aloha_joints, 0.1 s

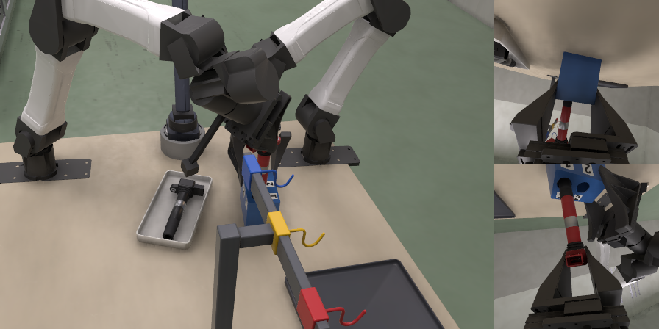R joints 50 24 71 57 41 -53, 270 116 189, -38 72 -58, -89 -46 1, 30. L joints 81 -26 149 39 143 68, 199 128 52, 81 -6 -58, 7 100 0, 60. Camera 980 -92 685, -78 20 -59, 19 98 7
[1.416, -0.447, 2.606, 0.672, 2.490, 1.194, 0.80, 0.876, 0.415, 1.232, 0.998, 0.717, -0.931, 0.40]

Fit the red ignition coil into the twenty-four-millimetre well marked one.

[1.416, -0.447, 2.606, 0.672, 2.490, 1.194, 0.66, 0.876, 0.407, 1.313, 0.927, 0.717, -0.932, 0.26]
